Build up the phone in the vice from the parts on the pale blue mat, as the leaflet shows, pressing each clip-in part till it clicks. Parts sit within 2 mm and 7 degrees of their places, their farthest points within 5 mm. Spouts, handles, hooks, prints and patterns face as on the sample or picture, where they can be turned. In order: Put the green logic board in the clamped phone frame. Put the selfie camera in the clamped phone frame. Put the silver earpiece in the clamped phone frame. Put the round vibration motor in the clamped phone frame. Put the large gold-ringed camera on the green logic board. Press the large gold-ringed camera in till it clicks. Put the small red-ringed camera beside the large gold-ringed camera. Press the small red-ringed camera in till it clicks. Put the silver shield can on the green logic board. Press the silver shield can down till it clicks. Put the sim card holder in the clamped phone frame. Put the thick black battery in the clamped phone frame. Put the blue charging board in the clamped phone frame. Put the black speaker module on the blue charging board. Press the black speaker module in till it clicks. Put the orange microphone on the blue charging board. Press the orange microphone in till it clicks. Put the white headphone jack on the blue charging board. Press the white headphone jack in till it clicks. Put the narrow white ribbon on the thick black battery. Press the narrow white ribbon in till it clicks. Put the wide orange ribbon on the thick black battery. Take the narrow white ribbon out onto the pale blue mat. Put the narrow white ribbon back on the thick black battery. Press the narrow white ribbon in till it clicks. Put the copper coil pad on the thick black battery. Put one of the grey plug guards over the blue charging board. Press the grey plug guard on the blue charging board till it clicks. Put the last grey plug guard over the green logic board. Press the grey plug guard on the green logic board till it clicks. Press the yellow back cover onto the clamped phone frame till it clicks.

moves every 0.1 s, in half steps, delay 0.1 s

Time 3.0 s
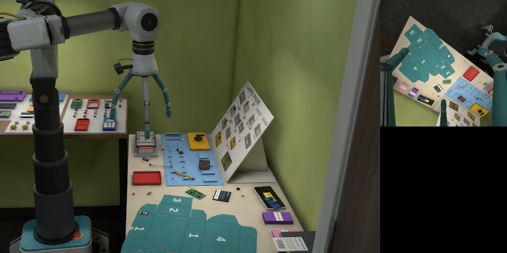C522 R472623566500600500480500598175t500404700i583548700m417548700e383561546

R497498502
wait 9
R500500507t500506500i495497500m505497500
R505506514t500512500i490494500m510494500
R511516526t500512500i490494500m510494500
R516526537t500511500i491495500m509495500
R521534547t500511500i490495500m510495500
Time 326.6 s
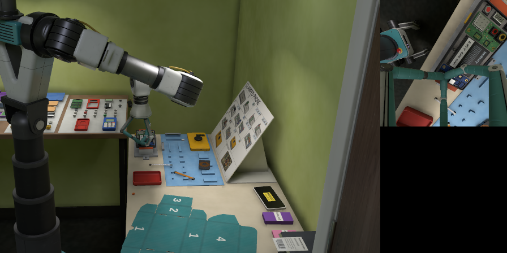C522 R460705688501600501599499514000t500496665i506504666m495503666e500612612

Rt500524482i470482476m530483476
Rt500523484i472483479m529483479
R502512498t500522485
R502502498e505492497
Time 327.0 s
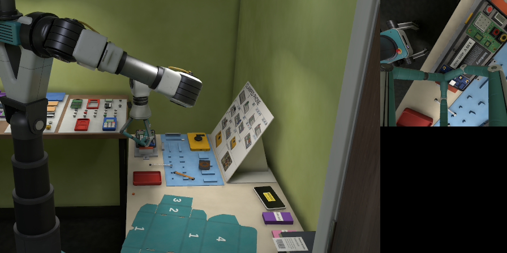C522 R460705688501600501599499514000t500498663i504503664m496503663e500612612

R500488498t500500505i498498504m502498504
R500478498
R498480498t500507496i489494494m511494494
Rt500519485i476486480m524486481
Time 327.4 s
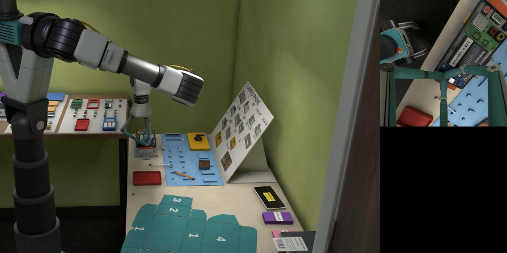C522 R460703688501600500599499514000t500496668i505503669m495503668e501610612

Rt500525478i469482471m531482472
Rt500524480i470482474m530482474
hold
Ri470483475m530483475
hold
Rt500522483i472484478m527484478
R496500499t500517487i477488484m522488484
R496508499t500512490i482491488m517491488
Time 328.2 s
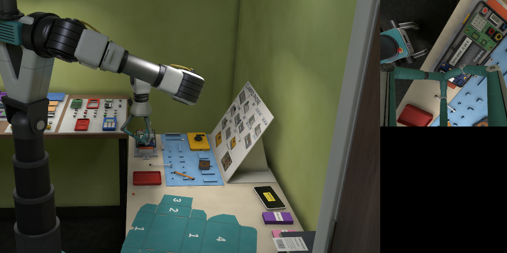C522 R460702688501600500599499514000t500497666i504502667m496502666e501610612

R496518499t500508494i488494493m512494493
R498524500t500503497i493498497m507498497
R498524500t500500499i498501500m502501500
R498524500t500506496i491496495m510496495
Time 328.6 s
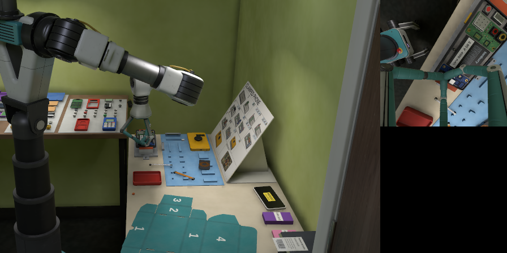C522 R460705688500600501599499514000t500496665i504503666m496503665e500611612

R498526500t500515490i480489487m520489487
Rt500523483i471484478m529484478
R500520500m529483479
R498510500i471483479
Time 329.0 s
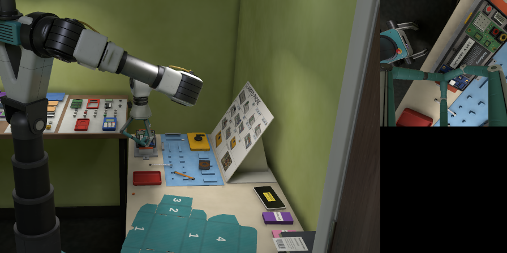C522 R460705688501600501599499514000t500497662i504503663m495503663e500612612

R498498500t500522485
R498486498
R498478498m530483479
R496478497t500524483m530483477
